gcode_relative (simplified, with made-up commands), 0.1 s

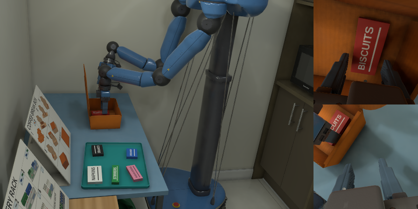R 516 -211 936, 28 34 -90, 71 -70 -5, 44. L 521 -58 837, 0 0 -100, 2 -100 0, 58. Base. Camera 720 1686 1648, -26 -88 -40, -97 24 9

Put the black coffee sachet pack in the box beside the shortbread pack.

T2 G91 G1 X0.1 Y9.2 Z20.5 A-0.1 B-0.2 C2.5 S58.3
